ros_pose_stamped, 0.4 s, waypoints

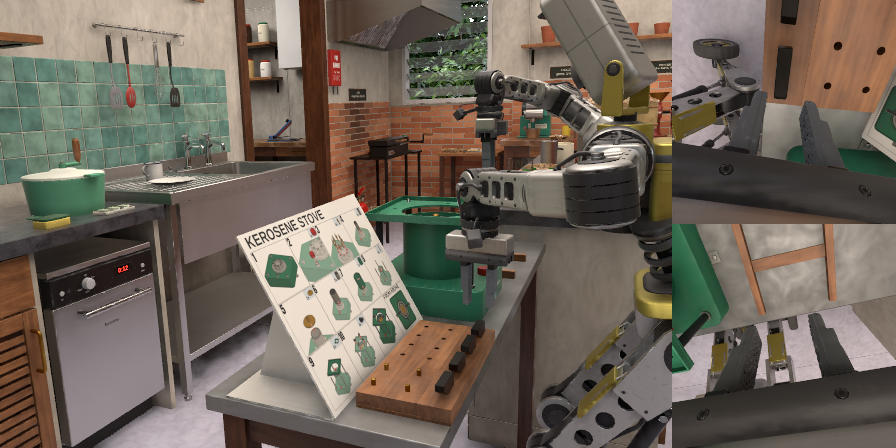R 356 -212 1041, 0 0 -100, 2 -100 0, 45. L 261 312 853, 0 0 -100, 99 -11 0, 32. Base. Camera 34 1324 1207, 44 -87 -20, -90 -44 -4
right_pose: {position: {x: 0.3561, y: -0.2116, z: 1.0415}, orientation: {x: 1.000, y: 0.009, z: -0.001, w: 0.001}}
right_gripper: {position: 0.0446}
left_pose: {position: {x: 0.2606, y: 0.3122, z: 0.8529}, orientation: {x: 0.745, y: 0.667, z: 0.001, w: 0.002}}
left_gripper: {position: 0.0316}
base: {forward: 0.0000, left: 0.0000, turn_left: 0.000}

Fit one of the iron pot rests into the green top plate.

right_pose: {position: {x: 0.3562, y: -0.2115, z: 1.0415}, orientation: {x: 1.000, y: 0.009, z: -0.001, w: 0.002}}
left_pose: {position: {x: 0.2576, y: 0.3135, z: 0.8037}, orientation: {x: 0.705, y: 0.710, z: 0.001, w: 0.002}}
